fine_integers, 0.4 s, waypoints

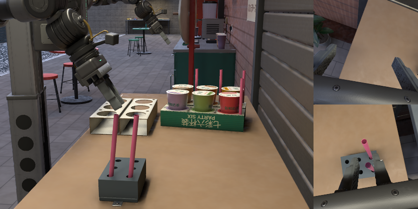R 253 -708 251, 54 -10 -84, -19 -98 -1, 26. L 533 450 307, 61 -5 -79, -9 -100 -1, 104. Base. Camera 252 -1611 469, 10 97 -24, 99 -11 0
25309,-70762,25139,29555,-2812,8759,2552,53339,45000,30689,29466,-1311,10123,10377,0,0,0

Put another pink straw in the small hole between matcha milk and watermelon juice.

24947,-70600,20830,29559,-2940,8619,3052,53348,45021,30677,29464,-1310,10123,10377,-9,0,1
